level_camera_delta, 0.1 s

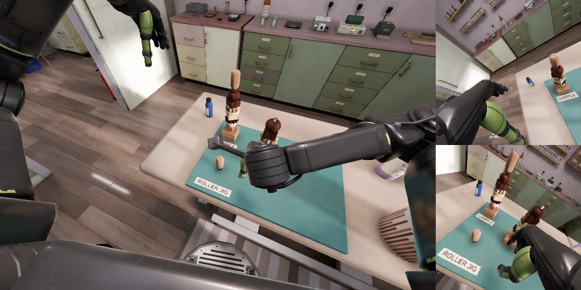R 83 422 259, -14 99 7, 40 0 92, 30, tips 15 16 124, 16 78 125, 7 43 74, -10 40 66, -21 39 59. L -164 173 466, 0 100 0, -16 0 -99, 96, tips 15 12 123, 21 -106 124, 4 -106 125, -13 -107 122, -28 -104 102. Camera 630, 0 77 63, 100 0 0

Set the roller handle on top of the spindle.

R462521522498500496501t500500500i500500500m500500500r499500500l500500501 L499500500500500500500
